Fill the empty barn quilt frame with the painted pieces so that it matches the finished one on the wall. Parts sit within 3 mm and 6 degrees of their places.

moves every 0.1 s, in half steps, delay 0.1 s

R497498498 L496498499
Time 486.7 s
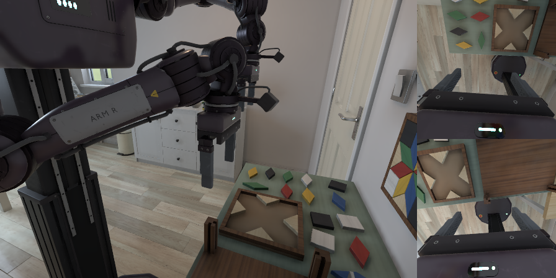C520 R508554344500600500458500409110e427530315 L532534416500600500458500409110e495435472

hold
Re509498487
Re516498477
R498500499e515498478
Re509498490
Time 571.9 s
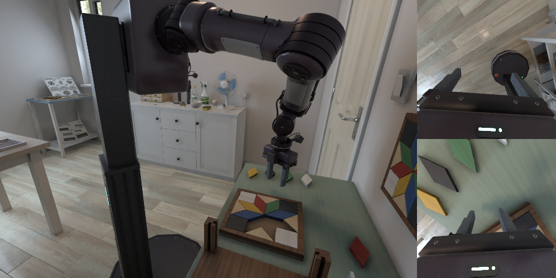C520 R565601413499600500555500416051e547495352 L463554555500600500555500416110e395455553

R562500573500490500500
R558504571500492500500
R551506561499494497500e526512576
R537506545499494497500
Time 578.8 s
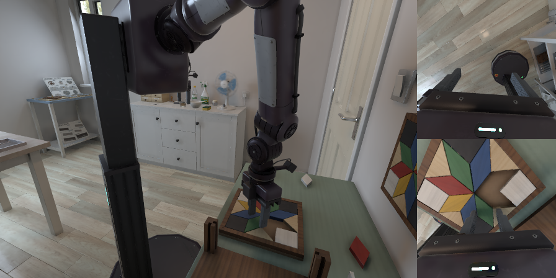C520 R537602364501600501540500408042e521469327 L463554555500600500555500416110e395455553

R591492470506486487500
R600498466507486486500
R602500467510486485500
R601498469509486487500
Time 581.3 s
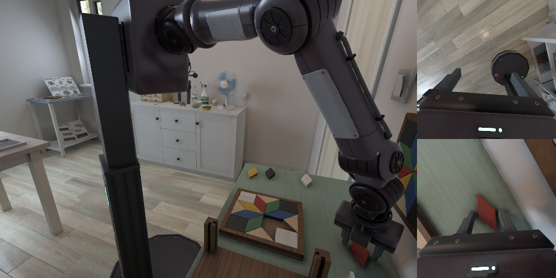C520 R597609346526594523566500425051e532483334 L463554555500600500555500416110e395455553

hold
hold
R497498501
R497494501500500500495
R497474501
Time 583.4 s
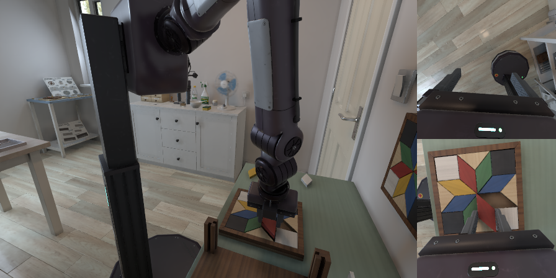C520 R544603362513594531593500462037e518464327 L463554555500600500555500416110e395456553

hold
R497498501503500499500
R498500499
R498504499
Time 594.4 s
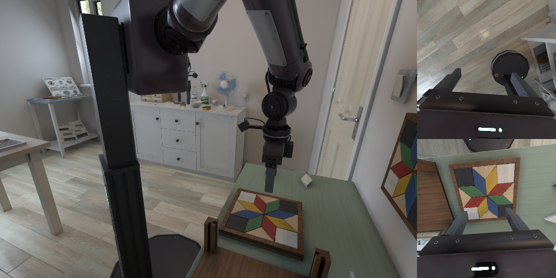C520 R545577373501600499538500593082e511464324 L463554555500600500555500416110e395456553

hold
R498500499
hold
hold
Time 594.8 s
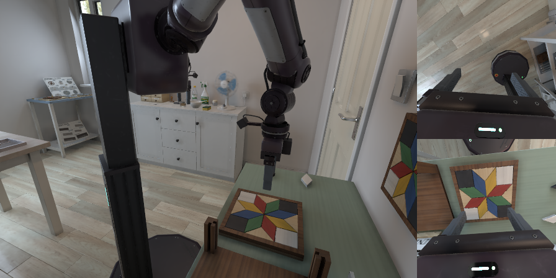C520 R545576374501600500538500593090e510464324 L463554555500600500555500416110e395456553

hold
hold
hold
hold
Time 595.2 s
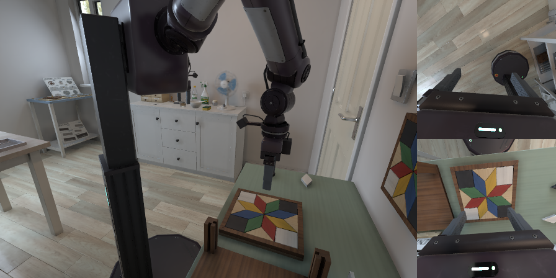C520 R544576374501600500538500593090e510464324 L463554555500600500555500416110e395456553

hold
hold
hold
hold
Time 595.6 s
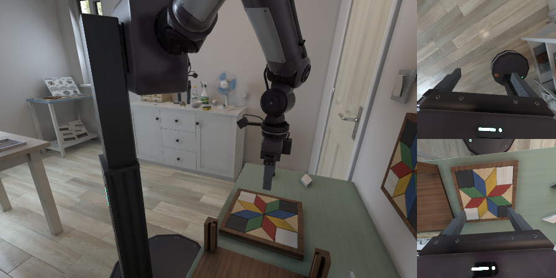C520 R544576374501600500538500593090e510464324 L463554555500600500555500416110e395456553

done
